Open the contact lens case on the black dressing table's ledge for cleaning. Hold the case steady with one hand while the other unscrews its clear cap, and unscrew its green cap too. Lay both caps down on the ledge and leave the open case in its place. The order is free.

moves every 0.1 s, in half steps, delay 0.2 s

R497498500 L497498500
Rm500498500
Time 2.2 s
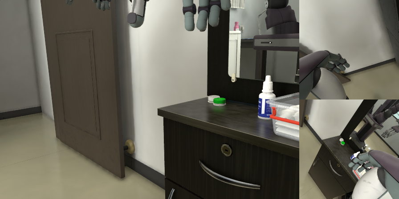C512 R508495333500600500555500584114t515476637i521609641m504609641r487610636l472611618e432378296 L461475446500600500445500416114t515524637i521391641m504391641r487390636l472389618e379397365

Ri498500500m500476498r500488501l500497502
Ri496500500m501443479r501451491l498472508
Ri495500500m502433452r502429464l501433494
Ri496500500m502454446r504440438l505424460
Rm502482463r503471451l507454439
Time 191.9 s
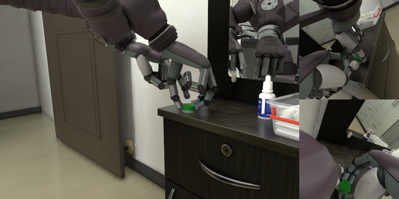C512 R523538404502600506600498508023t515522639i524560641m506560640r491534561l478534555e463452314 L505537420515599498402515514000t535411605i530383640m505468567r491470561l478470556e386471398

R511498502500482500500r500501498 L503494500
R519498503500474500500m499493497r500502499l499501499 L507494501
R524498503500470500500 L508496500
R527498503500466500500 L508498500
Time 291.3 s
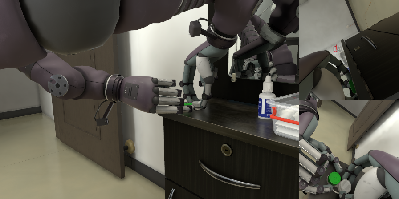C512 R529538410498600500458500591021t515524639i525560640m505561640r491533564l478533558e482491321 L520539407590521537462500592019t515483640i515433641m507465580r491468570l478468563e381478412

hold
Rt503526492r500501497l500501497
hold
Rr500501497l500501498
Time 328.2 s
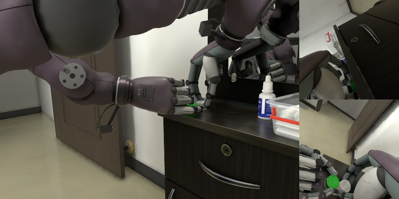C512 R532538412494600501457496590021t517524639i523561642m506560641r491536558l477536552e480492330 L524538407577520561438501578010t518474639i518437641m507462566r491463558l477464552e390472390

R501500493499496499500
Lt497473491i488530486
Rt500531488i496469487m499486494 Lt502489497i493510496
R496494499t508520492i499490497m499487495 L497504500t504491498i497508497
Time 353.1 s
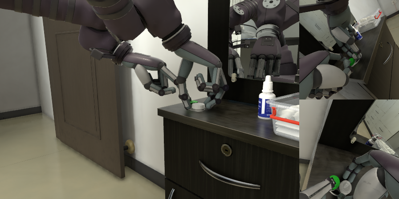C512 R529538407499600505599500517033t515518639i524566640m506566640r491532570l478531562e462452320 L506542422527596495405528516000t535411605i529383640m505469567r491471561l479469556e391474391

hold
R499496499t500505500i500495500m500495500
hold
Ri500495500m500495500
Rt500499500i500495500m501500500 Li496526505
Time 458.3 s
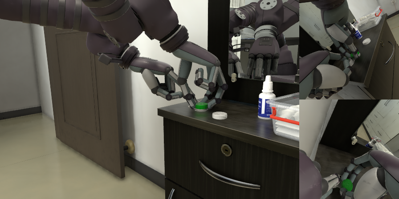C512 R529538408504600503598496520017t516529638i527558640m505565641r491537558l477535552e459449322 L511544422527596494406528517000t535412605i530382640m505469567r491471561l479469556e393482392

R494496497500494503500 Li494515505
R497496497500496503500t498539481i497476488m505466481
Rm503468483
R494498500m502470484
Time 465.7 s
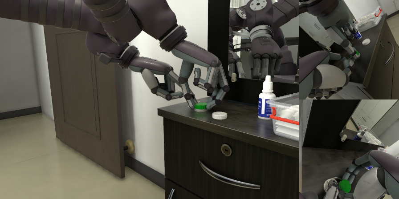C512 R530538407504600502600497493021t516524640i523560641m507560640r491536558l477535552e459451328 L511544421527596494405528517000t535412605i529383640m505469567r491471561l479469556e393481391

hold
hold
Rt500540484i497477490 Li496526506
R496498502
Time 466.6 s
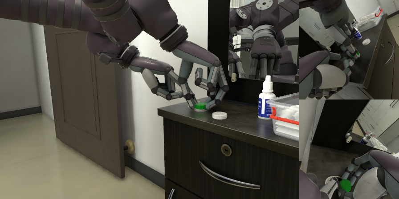C512 R530538407503600503599496513019t519526639i524561641m503559640r491536558l477535552e459449323 L511544421527596494405528517000t535412605i530384641m505469567r491471561l479469556e393482391

R489498498500424500500i495468484m499473484 L492546500
R487498499500434500500t494552471 Li494522505
R487496502501456501500t491550472i495465483
Li494519504
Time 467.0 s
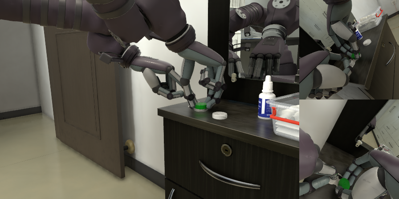C512 R530538406503600504587495548016t529529638i522564641m504556639r491536558l477535552e459448317 L512544422528596494406528517000t535412605i530387642m505469567r491471561l479469556e394483392

R492498503500490503500t485547473i496463482m501477486 L487550499i494517504
Li494516504
R489498503
Rt491540481i496471488m503481489 Li494514504
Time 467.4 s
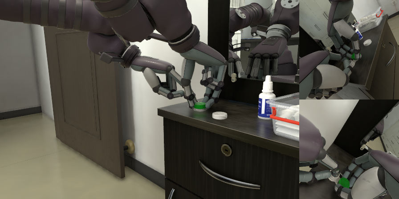C512 R529538406503600505583495556014t530531638i523564641m502554639r491536558l477535552e459448316 L512544422528596494406529517000t535412605i530388642m505469567r491471561l479469556e394483392

R493498502500504503500t495513496i500490497m502494497 Li494513504
R493498505500514503500t500499500i501500500m499501500 L484550499
R492498509500526503500t496496501i501502500m497503500 L481548497i495512503
R493500507499534501500t497494500i500504499m499505499 L480546495
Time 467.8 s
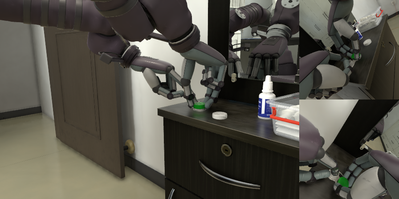C512 R530538405503600505585495553015t533531638i524566641m504555640r491536558l477535552e458448316 L512544422528596494406528517000t535412605i529385641m505469567r491471561l479469556e394483392

R497500506499540501500t491485501i500507499m501511500r500498505l500498505e504506520 L480544495i497515504
R499500507500542500500t488488501m501512500r500498506l501497506 L481542497
R502500504500538500500t488493501m502511500r500498506l501497507 L483540495
R500500503500530500500t492499501i500498500m503506500r500499506l500499506 Li499521507
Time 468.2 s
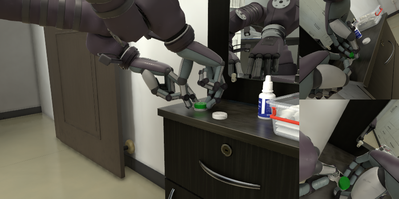C512 R529538406502600504593496535037t524518639i524574641m503566640r491535562l478533556e459448319 L511545422527596495405527516000t535412605i525377638m505469567r491471561l479469556e393482391

R500500500500518500500i500494500m503498501r500498506
R499500499500512500500i500492500m502495501l500500503 Li500524508
R499498499500516500500t499501500r500499503 Li500525508
R497500500500526500500t499501500i499494500 Li500526508
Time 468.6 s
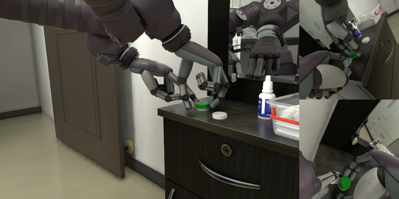C512 R529538407503600504597496523039t516517640i524571641m506570641r491533568l478532561e459449321 L510545422526596495405527516000t535412605i525376637m505469567r491471561l479469556e393481391

R497500500500540500500i499495499 Li501527508
R499500501499548499500i499495499 Li501528508
R497498503499548499500 Li501530508
R497498503499540499500 Li500530508
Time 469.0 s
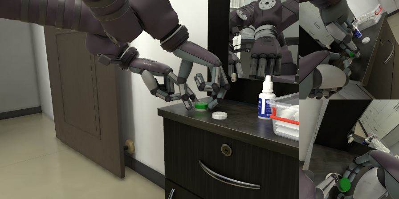C512 R529538407503600503600496504034t515517640i524566641m507567641r491532570l478532562e459450325 L510545422526596495405527516000t535412605i529376638m505469567r491471561l479469556e393481391

R499498501500526500500 Li499530508
Ri500499499 Li497531508
hold
R499498499i500502500 Li496532508
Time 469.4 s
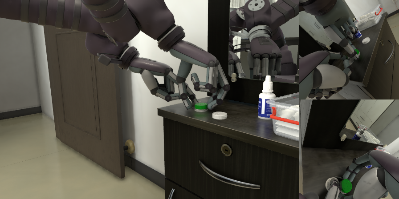C512 R529538407504600503599496486033t515517640i523564640m507567641r491532570l478532562e460451329 L510545422526596495405527516000t535412605i532378638m505469567r491471561l479469556e393481391

Li496532508
Li496533508
hold
Li495533508
R500498500
R503496500
Rt500505500i500496501m500494500
hold
Rt500505500i500495500m500494500
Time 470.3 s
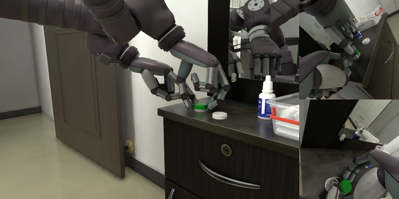C512 R530538407504600502599496486034t515518640i523566640m507567641r491532570l478532562e460451329 L511545421527596495405527516000t535412605i530380639m505469567r491471561l479469556e393481391

R500498500t500501499i500494499m500499499
Ri500494500
Rt500507499i500497499m499495498
Rt501522495i499492496m499488495r500500497l500500498
Rt502528492i498488494m499485494r500500496l500500497
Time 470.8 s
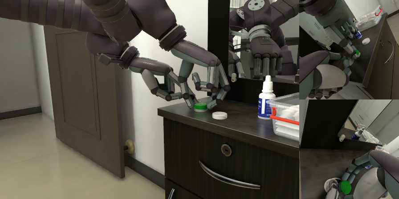C512 R530538407504600502599496486026t515521639i524560642m507562641r491532570l478532562e460451329 L511545421527596495405527516000t535412605i530380639m505469567r491471561l479469556e393481391

Li495533507
Rt502527492i498487496r500501496l500500497
Ri497487495m500486494l500501497
Rt502528491m500485494r500501497
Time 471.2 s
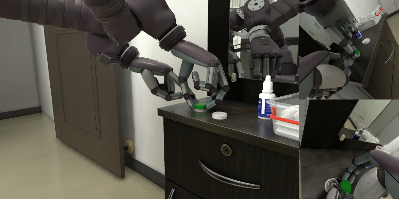C512 R530538407504600502599496486022t516524639i524559640m506561640r491533566l478532559e460451329 L511545421527596495405527516000t535412605i530380639m505469567r491471561l479469556e393481391

Rt502529491i497487495r500501497l500501497 Li496533507
Rt502530490i498486494r500501497l500501497
Rm500485493r500501497
Rt502531489m500484493r500501497l499501498
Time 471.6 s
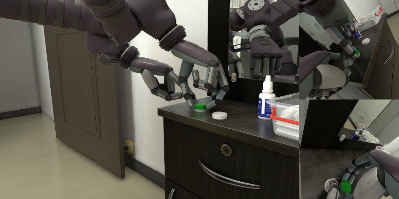C512 R530538407504600502599496486022t516523639i524559640m506560641r491534562l478533555e460451329 L511545421527596495405527516000t535412605i530380639m505469567r491471561l479469556e393481391

Rt502532489i497486494r500501497l499501498
Ri497485494r500501498
Rt502533488m499483492r500501499l500501499
hold
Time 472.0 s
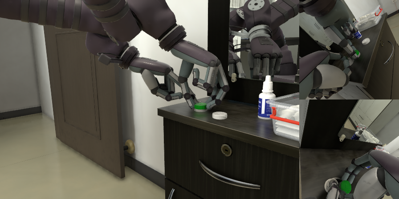C512 R530538407504600502599496486021t516524639i525558640m506561641r491536558l477535552e460451329 L511545421527596495405527516000t535412605i530380639m505469567r491471561l479469556e393481391

Li496534507
hold
Rt503534488i496484494m499482492
Rt503535487i496484493
Rt503537486i496482493m500480491
R499498499500492500500t503539484i496481491m500480490 L486542501
R496498499500484500500 L487544502
R496498499500476500500 L489544501
R494498497500474500500 L489546501
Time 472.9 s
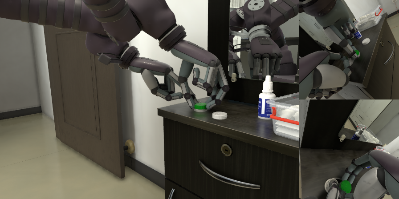C512 R530538407504600502599496487021t516524639i524558640m506561641r491536558l477535552e460451329 L511545421527596495405527516000t535412605i530380639m505469567r491471561l479469556e393481391

R496498499500480500500 Li495532507
hold
hold
Rt499537485i497479491m501479490
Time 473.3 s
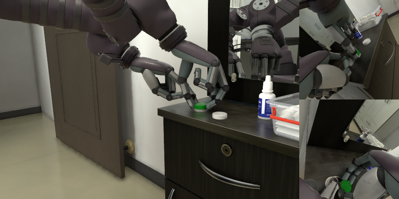C512 R530538407504600503600496500020t518525639i523560640m505561641r491536558l477535552e459450326 L511544421527596494405528516000t535412605i531382640m505469567r491471561l479469556e394482391

Li494530507
hold
R494498500500492500500t500543481i496476489m499476488 Li494529507
R493498499500478500500t500544480 L487548499
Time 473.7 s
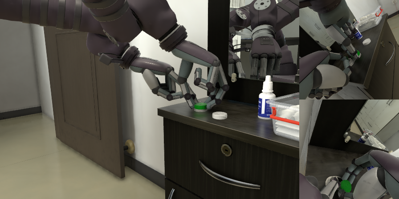C512 R530538407504600503600496501020t518525639i524559640m506561641r491536558l477535552e459450326 L511544421527596494405528516000t535412605i531383640m505469567r491471561l479469556e393482391

R491498498500464500500m498475487e500492467 L489548501
R489498498500452500500t499544480 L489548501
R489498498499444501500 L490548502i494528506
R490496493499442501500t497541481i493477489m503473486
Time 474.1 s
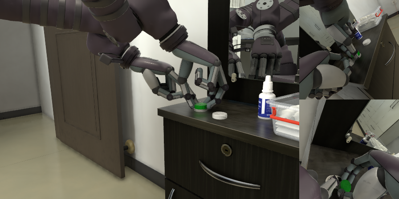C512 R529538407504600503599496513018t520527639i526559640m504561641r491536558l477535552e459449323 L512544421528596494406528517000t535412605i530384641m505469567r491471561l479469556e394483392

R491496495501450501500m504472485
R493496496501468501500t493538482i493475488 L487550502i493526505
Rt491537482i495472486 Li493525505
Rt488537482m500475487 Li493524505
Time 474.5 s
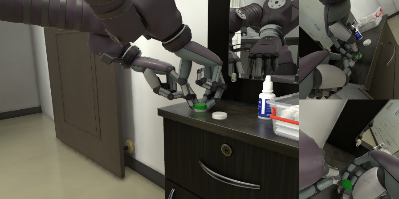C512 R529538406503600503592496538015t524531638i524561641m502561641r491536558l477535552e459448318 L512544421528596494406529517000t535412605i531385641m505469567r491471561l479469556e394484392

Li493522505
R487496505t487539481i487476488m500474486
Rt494530487i489481491m503480489 L485552502i492520505
R490496502501504501500t497510497i497493498m504493497 L483552501
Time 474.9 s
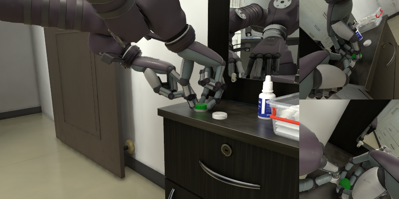C512 R529538405503600503590496543014t526530638i532558640m502558640r491536558l477535552e459448317 L512544421528596494406529518000t535412605i530387642m505469567r491471561l479469556e394484392

R499498499501514501500t503497500i506498499m503500499 L483550501i492519505
R500498500501528501500t500495501i505500499m501503500 L482550499
R501500501501536501500t499494501i502502499m500505500 L479548500i494521505
R503500503500536500500t493487501i497507499m501510500r500498505l500498504 Li495522505
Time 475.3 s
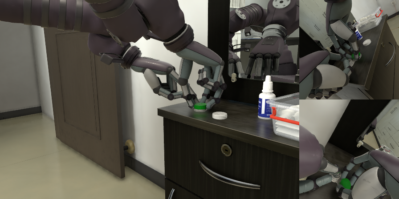C512 R529538406503600504591496540016t527530638i531562641m502560641r491536558l477535552e458447318 L512544421528596494406529517000t535412605i529384641m505469567r491471561l479469556e394484392

R504500501500530500500t491489501i493506500m503507500r500496508l501497506 L480546498
Rt491493501i490504500m504501500r500496508l501497507
R500500500500512500500i492500500r500499507l500499506 L483542498i497527507
R499500499500514500500t497501500i495498500 Li498528507
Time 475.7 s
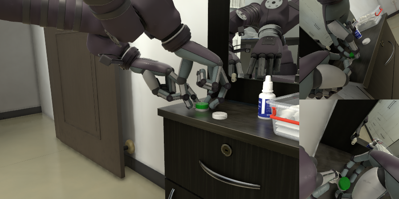C512 R530538406503600504598496521038t520517639i528569640m504570641r491533564l478533557e459448321 L511545421527596495405528517000t535412605i525378639m505469567r491471561l479469556e394482391

R497500500500522500500i498497500r500500503l500500503 Li498529508
R499498501500534500500i499496500 Li498530508
R499498501500542500500t499500500 Li499531508
R497498503499542501500i500496499 Li499532508
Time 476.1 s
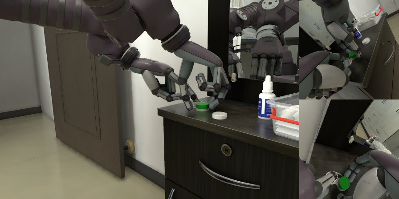C512 R530538406503600504599496514036t516517640i522569641m506567641r491532569l478532562e459449322 L511545421527596495405527516000t535412605i525378638m505469567r491471561l479469556e394482391

R497500500499534501500i500496499 Li499533508
R497498500500522500500 Li499534508
R499498499499512499500i500496499 Li500535508
Ri501496499 Li500536508
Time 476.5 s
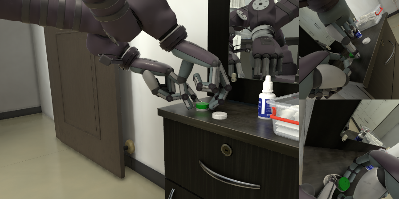C512 R530538406503600503600497492035t515517640i522568641m506567641r491532570l478532563e459450327 L511545422527596495405527516000t535412605i527378638m505469567r491471561l479469556e394482391

Ri501496499
Ri501498500
Ri501500500
Ri500502501
